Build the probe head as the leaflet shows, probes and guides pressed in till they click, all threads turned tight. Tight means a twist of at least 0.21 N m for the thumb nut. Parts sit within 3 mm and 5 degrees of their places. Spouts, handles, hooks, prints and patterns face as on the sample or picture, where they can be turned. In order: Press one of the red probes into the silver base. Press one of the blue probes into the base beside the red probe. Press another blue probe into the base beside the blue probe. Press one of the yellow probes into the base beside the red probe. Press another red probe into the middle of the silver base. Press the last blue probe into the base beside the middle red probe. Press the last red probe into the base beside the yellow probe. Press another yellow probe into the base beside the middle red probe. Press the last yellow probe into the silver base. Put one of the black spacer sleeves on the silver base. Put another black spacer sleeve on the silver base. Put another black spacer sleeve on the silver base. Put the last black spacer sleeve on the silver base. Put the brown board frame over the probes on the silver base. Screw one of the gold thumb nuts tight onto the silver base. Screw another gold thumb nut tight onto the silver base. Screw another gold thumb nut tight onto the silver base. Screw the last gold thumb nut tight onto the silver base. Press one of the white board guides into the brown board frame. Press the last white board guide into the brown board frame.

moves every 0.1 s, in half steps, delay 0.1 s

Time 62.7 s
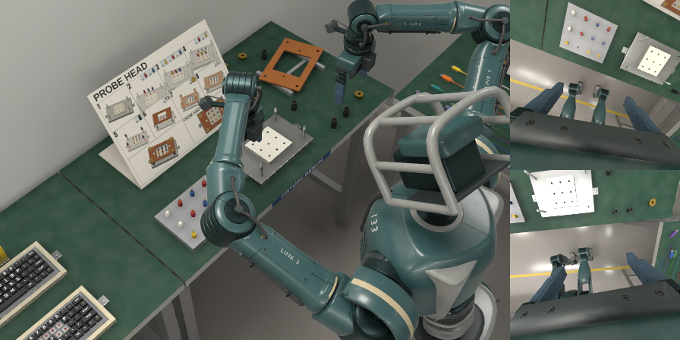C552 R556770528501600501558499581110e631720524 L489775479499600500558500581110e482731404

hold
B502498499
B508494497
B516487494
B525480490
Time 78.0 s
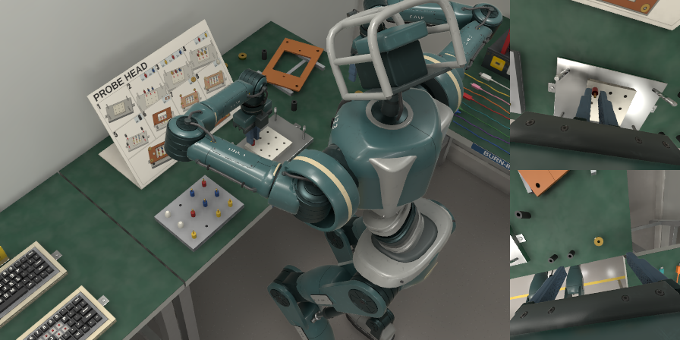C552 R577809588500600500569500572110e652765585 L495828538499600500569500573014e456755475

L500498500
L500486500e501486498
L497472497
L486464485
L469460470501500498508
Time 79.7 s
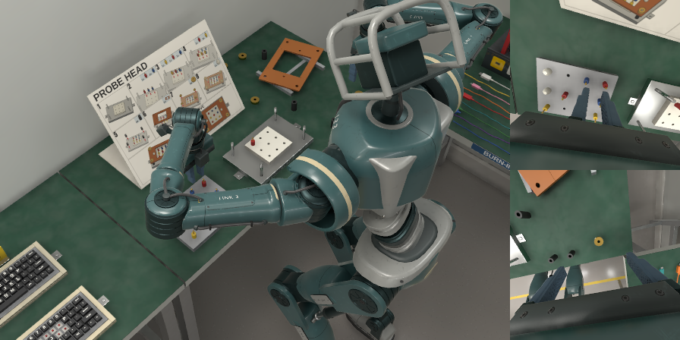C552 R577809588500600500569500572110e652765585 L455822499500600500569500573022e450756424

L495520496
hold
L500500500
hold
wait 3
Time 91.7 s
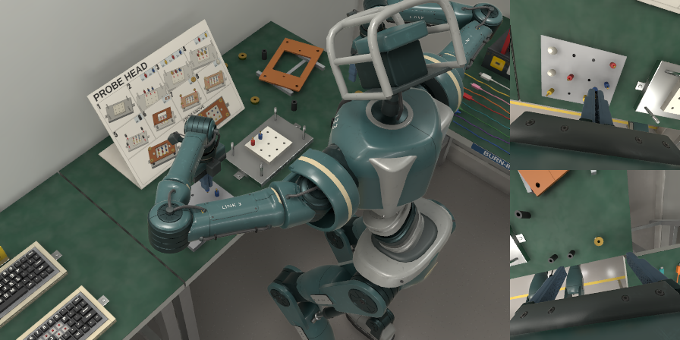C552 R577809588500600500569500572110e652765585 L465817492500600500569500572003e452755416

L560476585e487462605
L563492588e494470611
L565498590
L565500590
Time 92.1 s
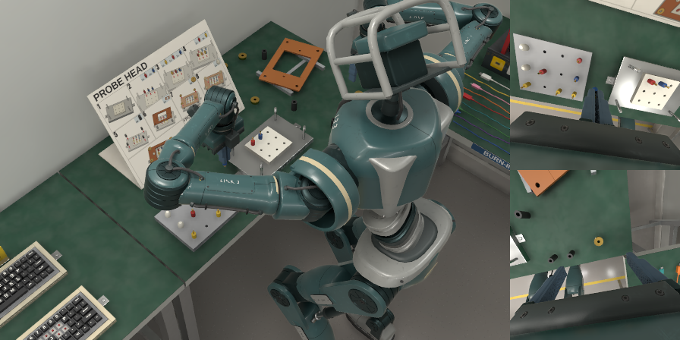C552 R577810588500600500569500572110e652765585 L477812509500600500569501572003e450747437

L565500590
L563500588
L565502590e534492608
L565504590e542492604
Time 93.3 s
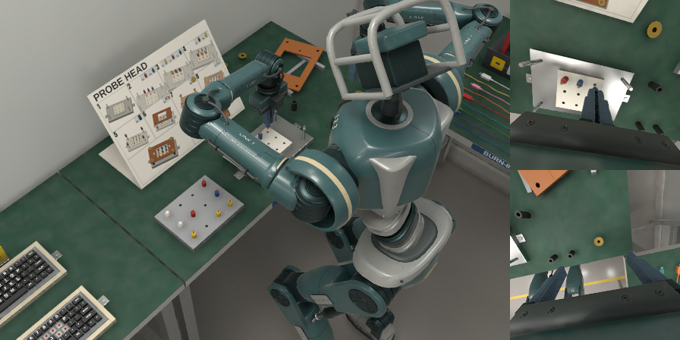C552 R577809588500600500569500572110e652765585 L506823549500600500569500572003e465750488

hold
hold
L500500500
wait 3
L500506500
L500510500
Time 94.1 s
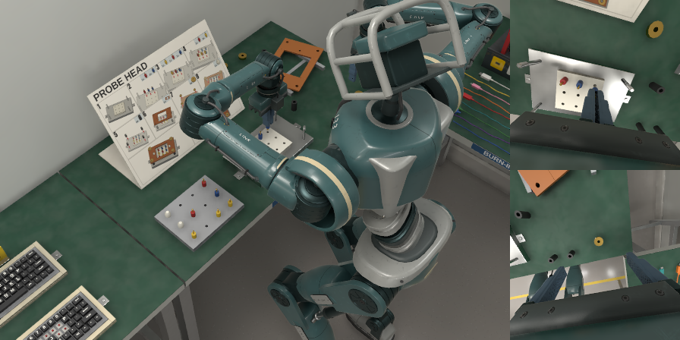C552 R577809588500600500569500572110e652765585 L506823549500600500569500572003e465751488

L500512500
L500514500
L500518500
L500520500
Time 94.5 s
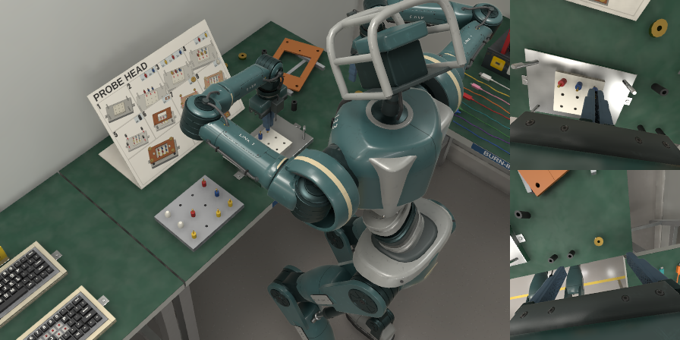C552 R577809588500600500569500572110e652765585 L506826549500600500569500572003e465752488

L498522499
L498524499
L498528499
L498526499
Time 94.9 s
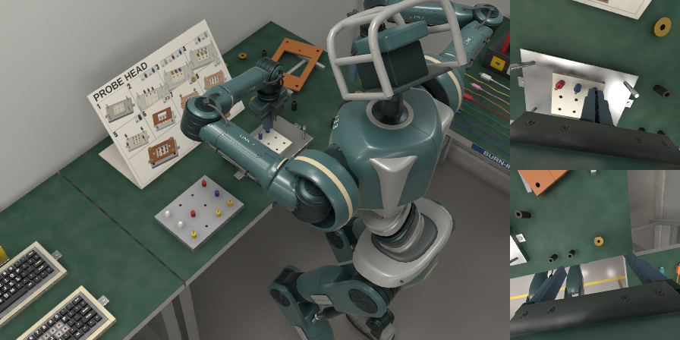C552 R577809588500600500569500572110e652765585 L506828549500600501569499572003e465754489

L499526498
hold
L499518498
L499508498
L500502500
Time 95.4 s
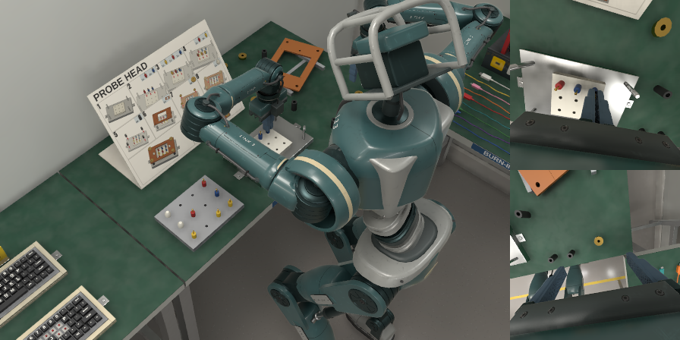C552 R578810587500600500569500572110e652765585 L506828549500600501569499572003e465754488

L500498500
L500496500
hold
hold
L500496500499500502511
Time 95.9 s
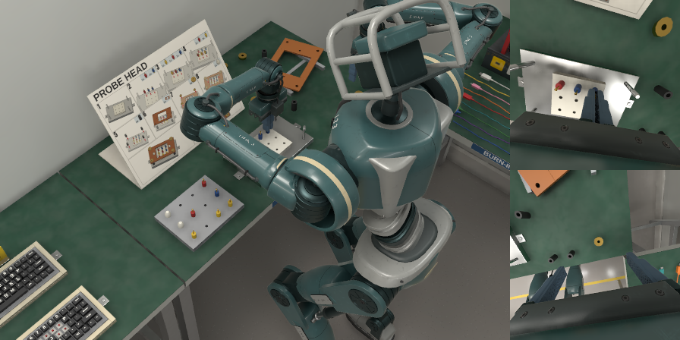C552 R577809588500600500569500572110e652765585 L506828549500600500569500572003e465754489

hold
hold
hold
L498494499
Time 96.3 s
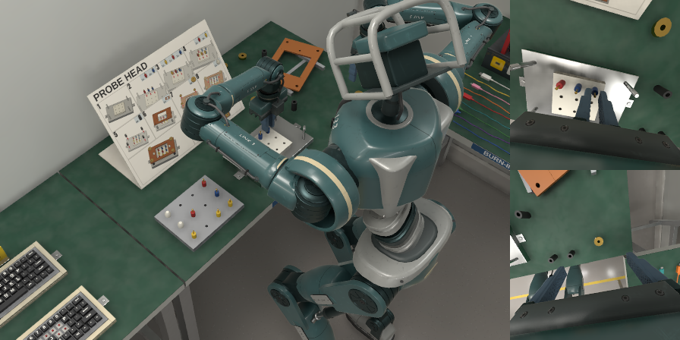C552 R577809588500600500569500572110e652765585 L506828549499600500569500572014e465753489

L499480498
L492470485
L480468463e478474462
L465476437501500498508e463476437
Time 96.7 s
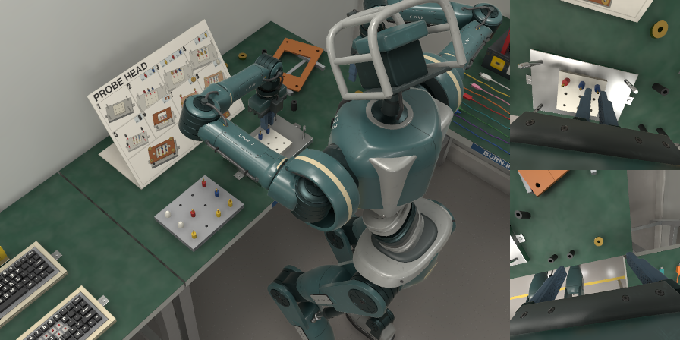C552 R577810588500600500569500572110e652765585 L505824547499600500569500572014e464752487

L451486419e456480418
L445496406e454492405
L443498404e461494401
L443500404e465500393
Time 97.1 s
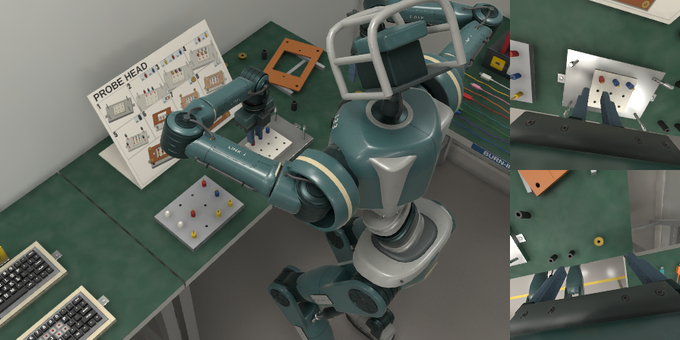C552 R577809588500600500569500572110e652765585 L495821530500600501569499572022e456748471

L443500404
L445500404
L443502404
L441502403
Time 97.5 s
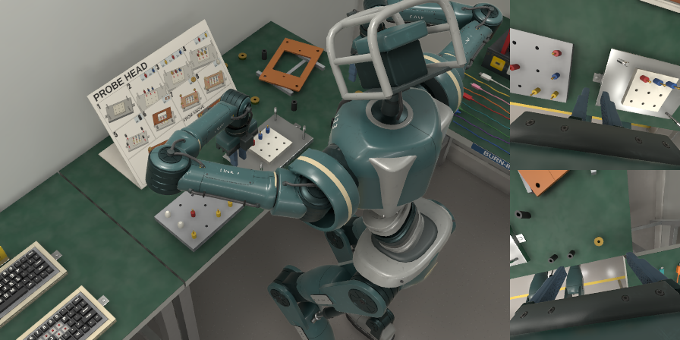C552 R577809588500600500569500572110e652765585 L483821510500600501569499572022e449748447

L443500404e510514378
L445500404
L445500404
L443502404498500499500
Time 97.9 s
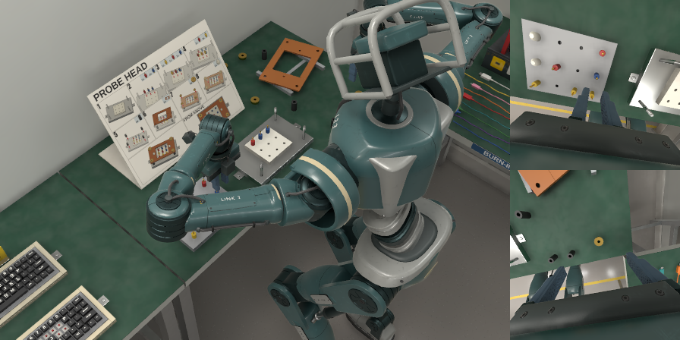C552 R577809588500600500569500572110e652765585 L471821490500600501569499572022e451752421

L443502404
L445506406
L449514414
L460522432
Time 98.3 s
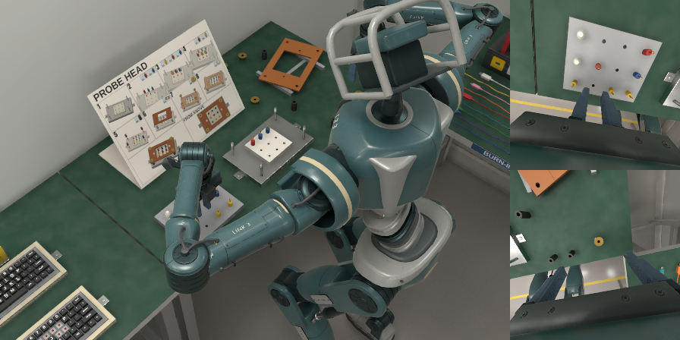C552 R577809588500600500569500572110e652765585 L460822471500600501569500572022e461760397

L475528459
L487524481
L495514494
hold
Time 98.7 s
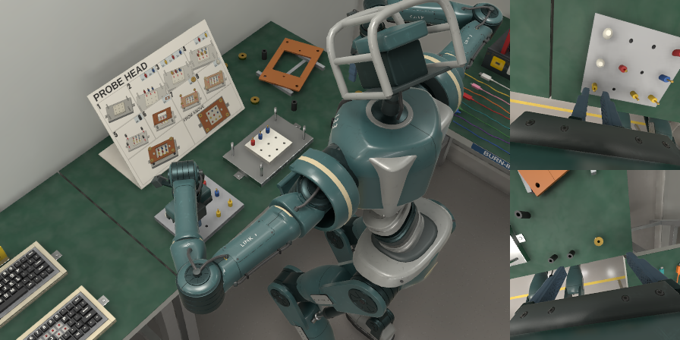C552 R577810588500600500569500572110e652765585 L455827463500600500569500572022e468765389

hold
L500500500
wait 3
L500510500
L501522498
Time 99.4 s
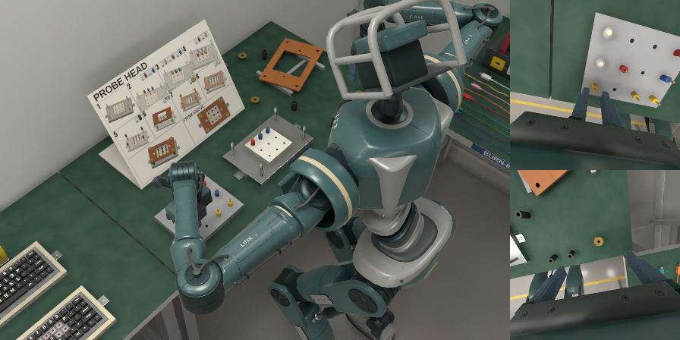C552 R577809588500600500569500572110e652765585 L455827463500600500569500572022e468765389

L499528498
L498524499
L500514500
hold
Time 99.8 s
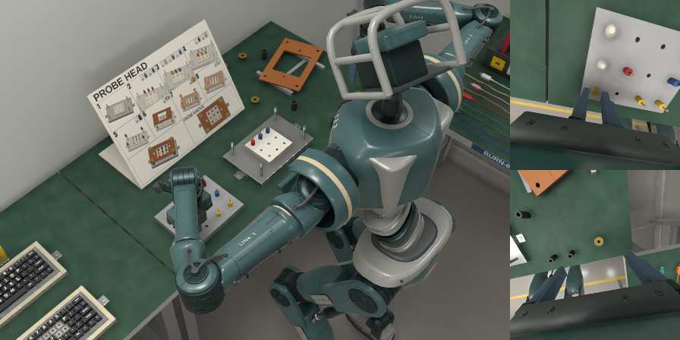C552 R577809588500600500569500572110e652765585 L455832463500600500569500572022e467765389

hold
L500500500500500500478
hold
hold
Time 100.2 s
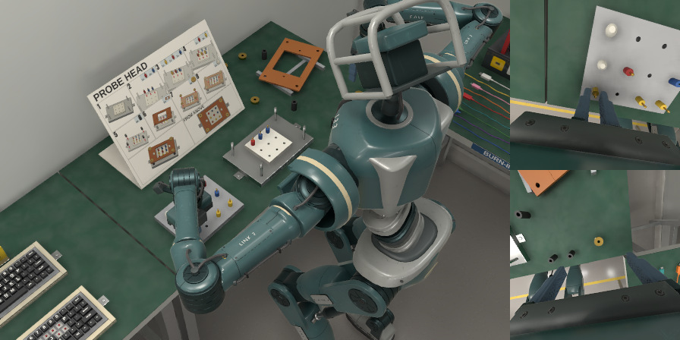C552 R577809588500600500569500572110e652765585 L455832463500600500569500572012e468765389

hold
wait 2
L500498500
L500486500
L501472502
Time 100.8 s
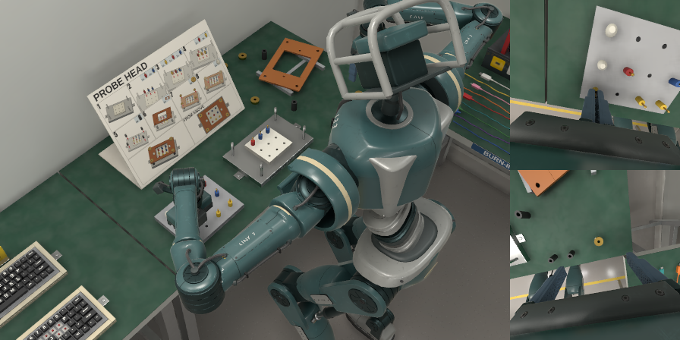C552 R577809588500600500569500572110e652765585 L455832463500600500569500572003e467765389

L507456512
L515444525
L531450549
L547462573e451460571
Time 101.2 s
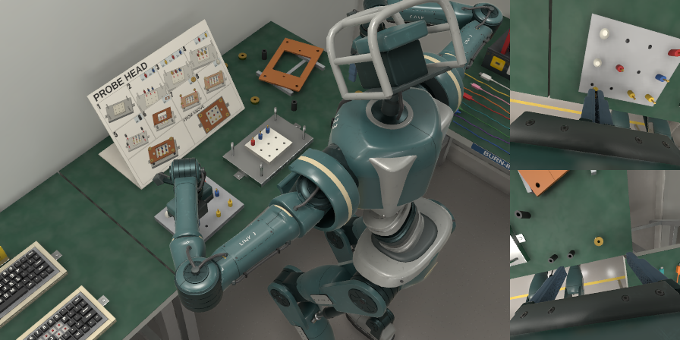C552 R577809588500600500569500572110e652765585 L457822466500600500569500572003e464763393

L556480586e445450592
L560490591
L560498591
L560498593
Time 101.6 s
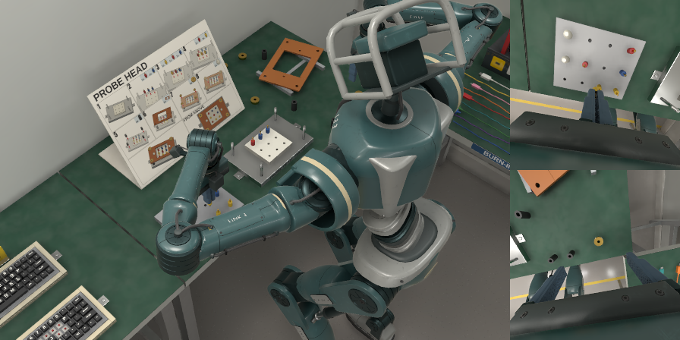C552 R577809588500600500569500572110e652765585 L467818481499600499569501572003e456755408

L559498595e473466624
L560498591e486468623
L560498591
L560498591
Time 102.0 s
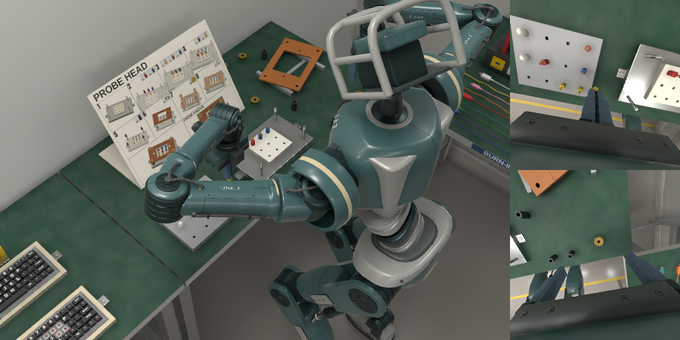C552 R577810588500600500569500572110e652765585 L480818501500600499569501572003e450748433

L560498593
L558500593
L556506586e530492607
L550512576e532496593
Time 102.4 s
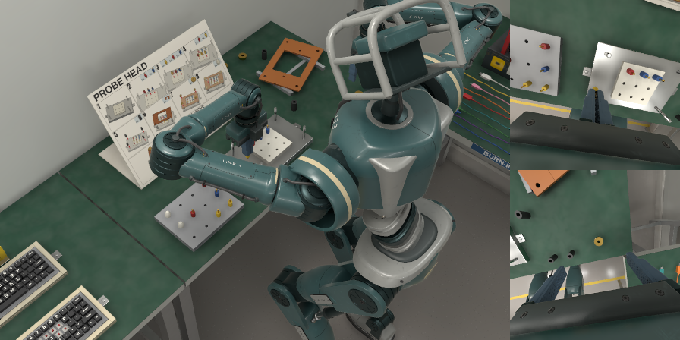C552 R577809588500600500569500572110e652765585 L492818520500600499569500572003e452746458

L534518554e523508563
L520522531
L507520512
L501514504
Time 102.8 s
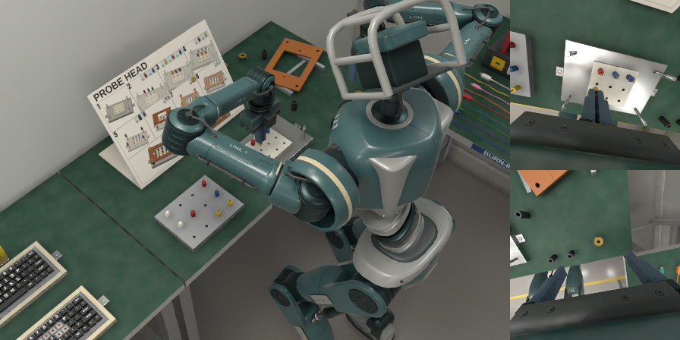C552 R577810588500600500569500572110e652765585 L500821532500600500569500572003e457747473

hold
hold
L501500498499500502500
hold
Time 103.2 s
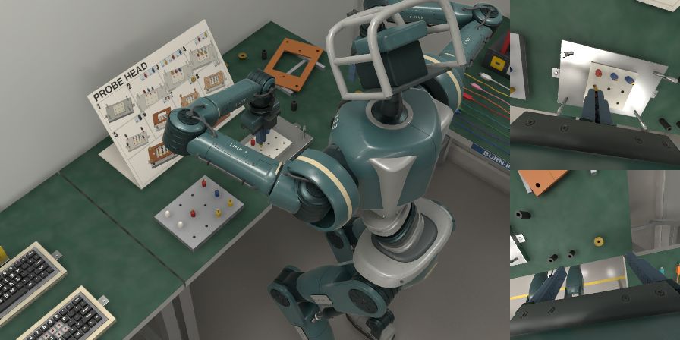C552 R577809588500600500569500572110e652765585 L500823532500600500569500572003e457748474

hold
hold
hold
L500506500
L501510498
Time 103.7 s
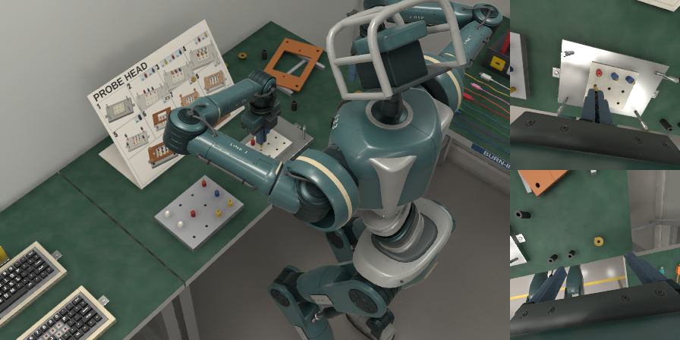C552 R577809588500600500569500572110e652765585 L500823532500600500569500572003e457748474

L501514498
L500514500
L500516500
L500520500
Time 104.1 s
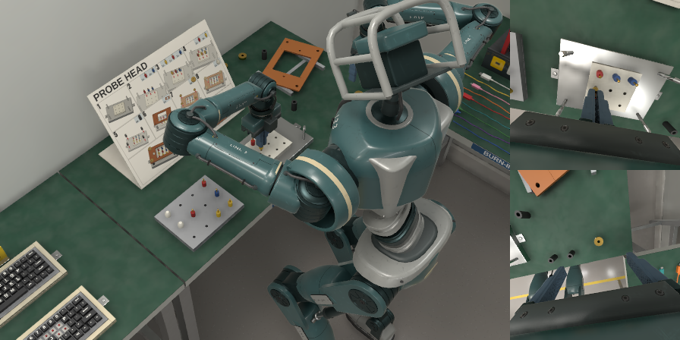C552 R577809588500600500569500572110e652765585 L501826532500600500569500572003e457749474

L500522500
L500524500
L498526499
L499528498
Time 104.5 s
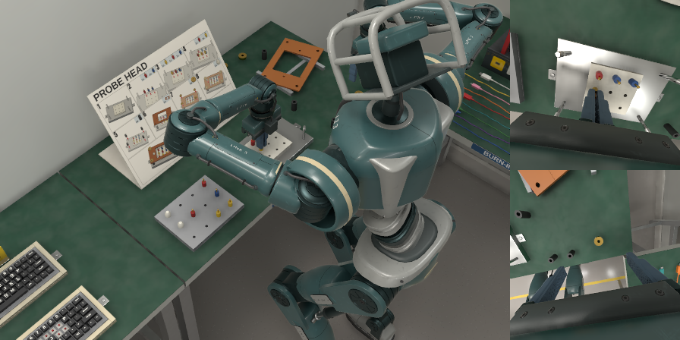C552 R578809588500600500569500572110e652765585 L501828532500600500569500572003e457750475

L499526498
hold
L499518498
L499508498
L499502498
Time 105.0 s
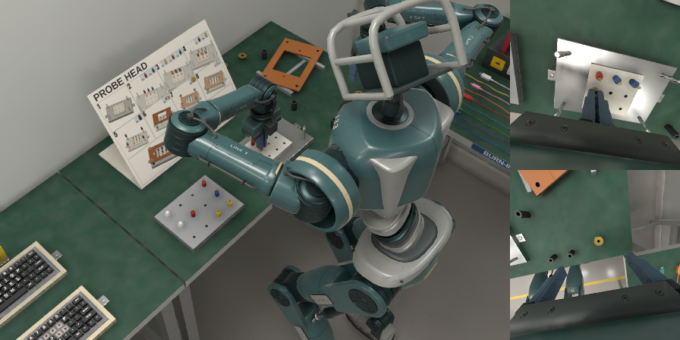C552 R578810587500600500569500572110e652765585 L501828532499600501569500572003e457751475

L498496499
hold
L500496500
hold
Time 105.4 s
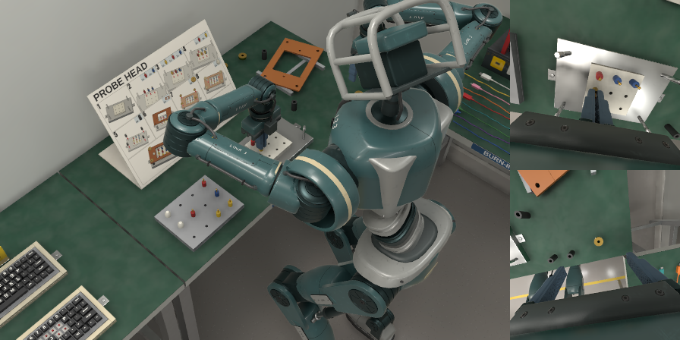C552 R577809588500600500569500572110e652765585 L501828532500600500569500572003e457751475

hold
L500496500500500500511
hold
hold
hold
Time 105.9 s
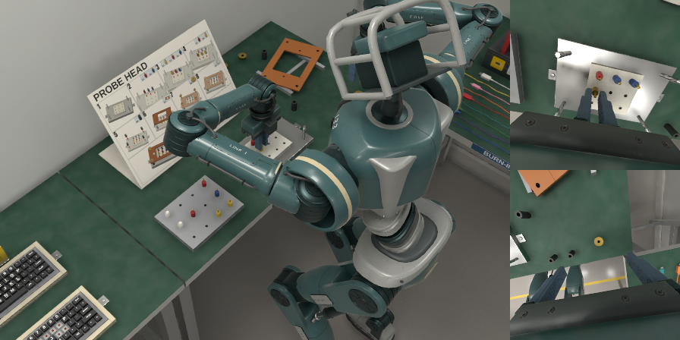C552 R577809588500600500569500572110e652765585 L501828532500600500569500572014e457750475

L500494500
L500480500
L490472493
L471470479
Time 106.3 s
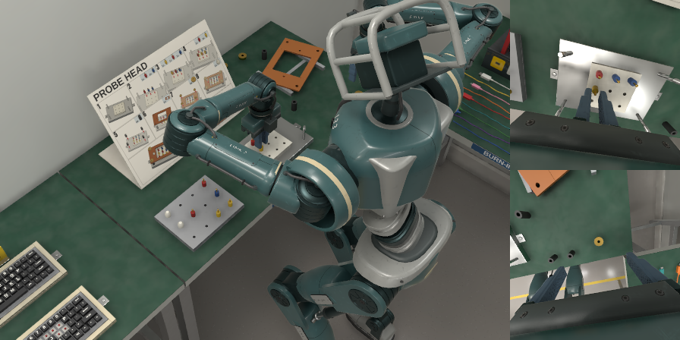C552 R577809588500600500569500572110e652765585 L500825532500600500569500572014e457750474

L448476464500500500508
L429486451e474492421
L417494444e473498408
L412498440e478504406
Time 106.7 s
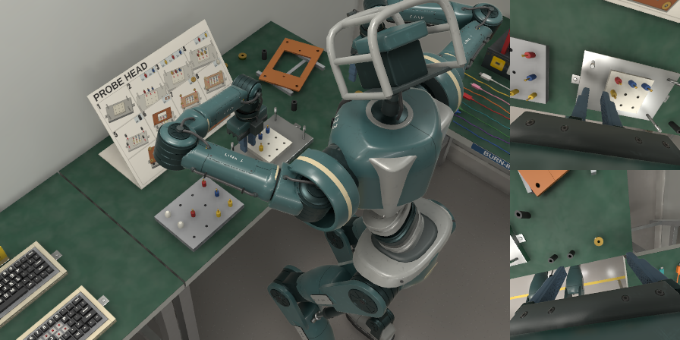C552 R577809588500600500569500572110e652765585 L489821524500600500569500572022e453747463

L413502441e484508407
L412504438
L419508444
L424516448
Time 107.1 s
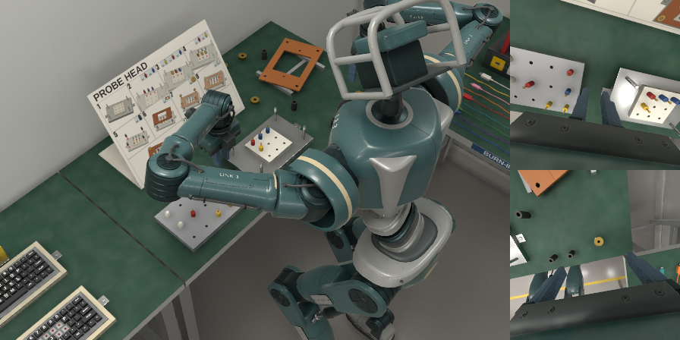C552 R577809588500600500569500572110e652765585 L471821511500600500569500572022e449749443

L441524459
L466526475
L484522489
L494512498
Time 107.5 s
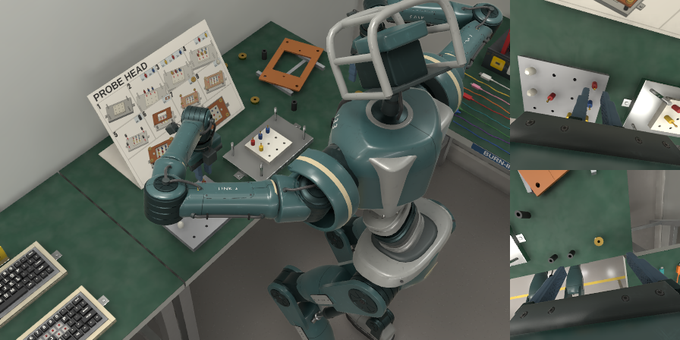C552 R577809588500600500569500572110e652765585 L460826504500600500569500572022e449753432

hold
hold
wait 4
L502510501
L502522501
